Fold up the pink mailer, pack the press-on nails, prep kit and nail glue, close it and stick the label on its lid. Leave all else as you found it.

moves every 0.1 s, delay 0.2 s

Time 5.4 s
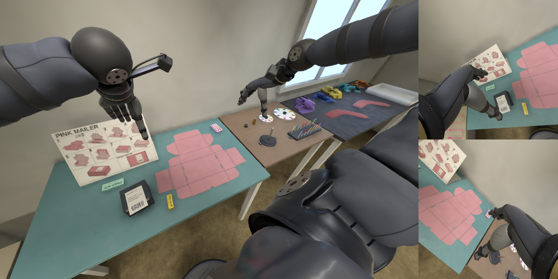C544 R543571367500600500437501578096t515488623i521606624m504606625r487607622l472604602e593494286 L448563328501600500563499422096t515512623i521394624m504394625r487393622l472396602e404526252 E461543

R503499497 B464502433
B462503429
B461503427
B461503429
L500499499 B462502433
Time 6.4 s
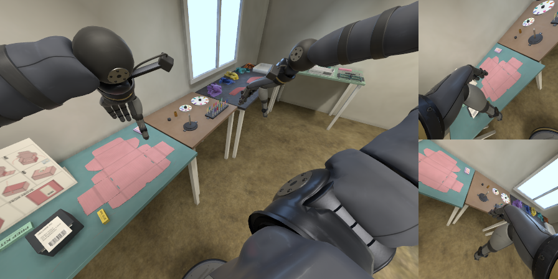C544 R543571368499600500437499578096t515488623i521606624m504606625r487607622l472604602e591494288 L448562328500600500563500422096t515512623i521394624m504394625r487393622l472396602e402526254 E461543

L496501501 B496501490
R496500501 L496501500 B507500491
B519500480
R498501503 L498502504 B532499464
B543499450
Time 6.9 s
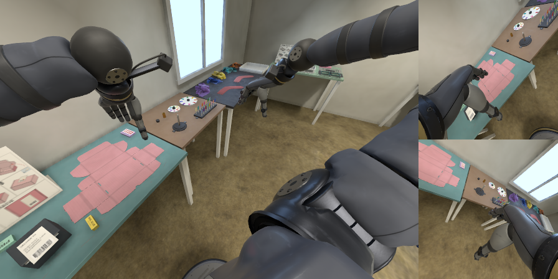C544 R542571368500600500437499578096t515488623i521606624m504606625r487607622l472604602e593494286 L448562328500600500563500423096t515512623i521394624m504394625r487393622l472396602e404526254 E461543

R501502505 B552498441
L501501504 B558497435
R501501501 B561496431
B560496432
B557496438
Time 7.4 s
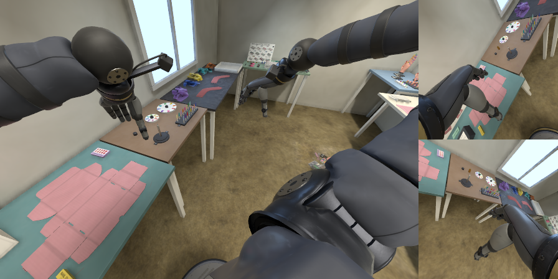C544 R543571367500600500437500578096t515488623i521606624m504606625r487607622l472604602e595494284 L448562328500600500563500422096t515512623i521394624m504394625r487393622l472396602e406526249 E461543

B550497446
R501499499 B541498456
B529499468
R501498497 L501498495 B516499482
R500498496 B506499497
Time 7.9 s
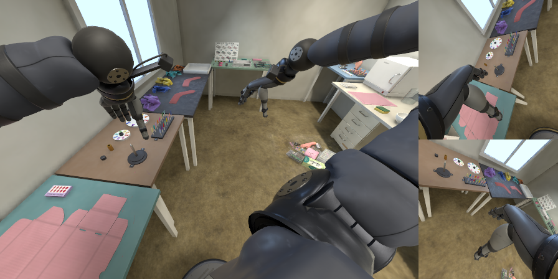C544 R543571367500600500437500578096t515488623i521606624m504606625r487607622l472604602e595494283 L448563328500600499563499422096t515512623i521394624m504394625r487393622l472396602e406526250 E461543

B503499511
B505499524
L497500500 B509500536
R495501503 L495502503 B513500546
R495501503 L495502503 B516500555
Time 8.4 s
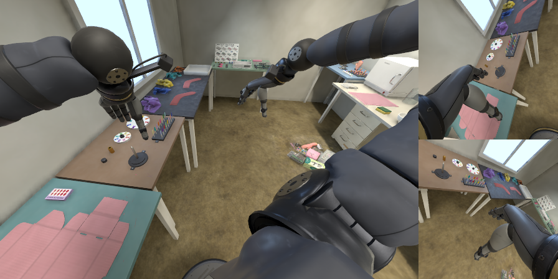C544 R542571368499600500437499578096t515488623i521606624m504606625r487607622l472604602e594494284 L448562328500600500563500422096t515512623i521394624m504394625r487393622l472396602e404526256 E461543

B518500563
B520501570
L499499497 B521501575
R498499499 B522501578
B522501578
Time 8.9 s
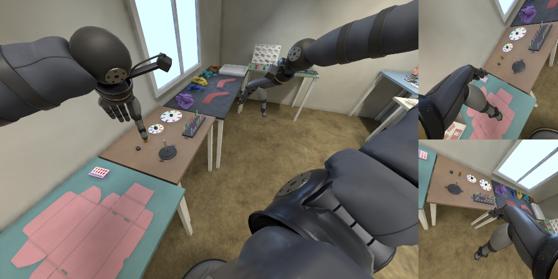C544 R542571368500600500437500578096t515488623i521606624m504606625r487607622l472604602e593494285 L447562328500600500563500423096t515512623i521394624m504394625r487393622l472396602e404526254 E461543

B522501578
B521501574
B519501569
B517501562
B515501552
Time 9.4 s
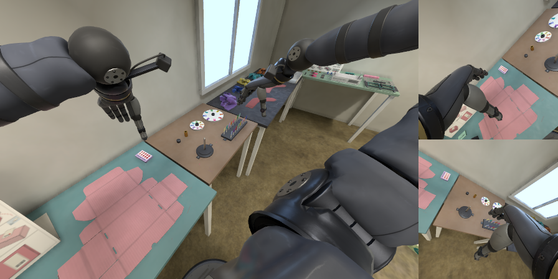C544 R542571368500600500437500578096t515488623i521606624m504606625r487607622l472604602e596494282 L447562327500600500563500422096t515512623i521394624m504394625r487393622l472396602e406526255 E461543

R502500499 L502499499 B512500541
B508500530
R503500499 L503499500 B505500518
R504499498
hold
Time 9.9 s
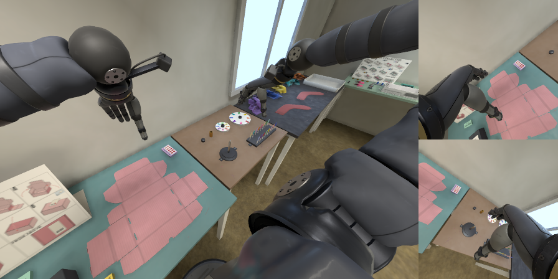C544 R542571368500600500437500578096t515488623i521606624m504606625r487607622l472604602e595494284 L448562327500600500563500422096t515512623i521394624m504394625r487393622l472396602e405526254 E461543

hold
R500500500 L501500500
hold
hold
hold
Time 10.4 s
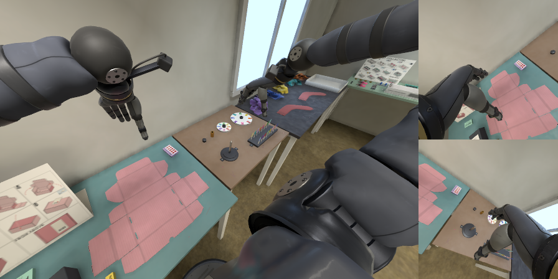C544 R542571368500600500437500578096t515488623i521606624m504606625r487607622l472604602e594494285 L448562328500600500563500422096t515512623i521394624m504394625r487393622l472396602e404526254 E461543

hold
hold
hold
R498501500500499500500
R496502501501497501500
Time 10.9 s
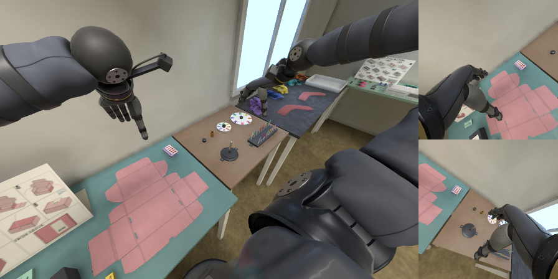C544 R542571368500600500437500578096t515488623i521606624m504606625r487607622l472604602e594494285 L448562328500600500563500422096t515512623i521394624m504394625r487393622l472396602e404526254 E461543

R494503502501496502500e502504505
R492504502502495502500e501503506
R489505502502494503500e503506508
R487506503503492504500e505509510
R486507504504491504500e506510512
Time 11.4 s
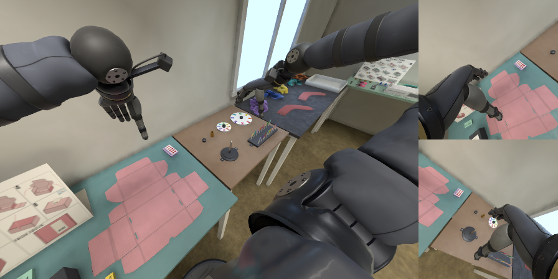C544 R539573368497600502432496573096t515488623i521606624m504606625r487607622l472604602e595496287 L448562328500600500563500422096t515512623i521394624m504394625r487393622l472396602e404526254 E461543

R485509505504491505500e506512514
R483510505505490505500e506514515
R482510506506490506500e507516515
R481510506507490506500e507517516
R481511507508490506500e507520517
